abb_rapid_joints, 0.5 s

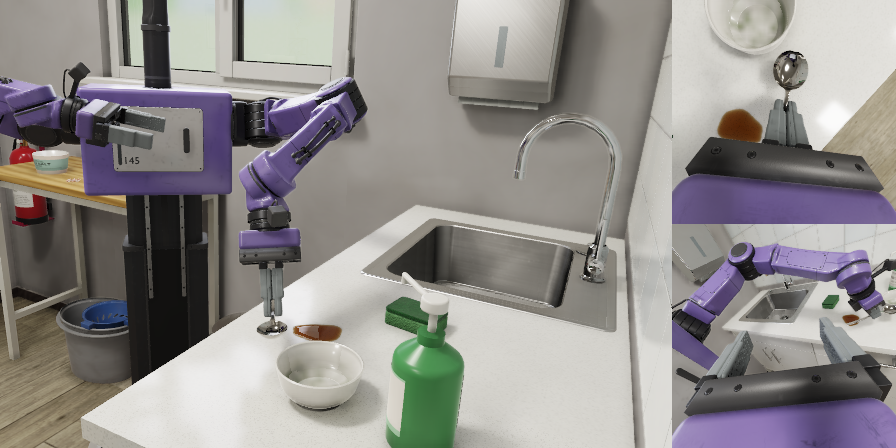R joints 147 63 45 142 28 -16 98, 353 -1 1203, 15 97 -19, 97 -19 -17, 94. L joints 111 31 55 82 74 59 26, 670 184 974, 46 -1 -89, -18 -98 -8, 5. Torso joints 774. Camera 1435 57 1348, -92 27 -29, 26 96 5
T_ROB_R: MoveAbsJ [147.0,63.5,45.1,142.5,28.2,-15.7,97.7], vmax, fine, tool0;
T_ROB_R: g_MoveTo 94.0;
T_ROB_L: MoveAbsJ [110.9,31.2,54.5,82.3,74.0,59.0,25.5], vmax, fine, tool0;
T_ROB_L: g_MoveTo 5.3;
Set_torso [773.5];

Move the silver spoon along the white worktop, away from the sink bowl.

T_ROB_R: MoveAbsJ [146.8,63.4,45.3,142.5,28.3,-15.6,97.6], vmax, fine, tool0;
T_ROB_L: MoveAbsJ [101.4,10.6,56.8,58.3,75.3,63.2,32.3], vmax, fine, tool0;
T_ROB_L: g_MoveTo 0.0;
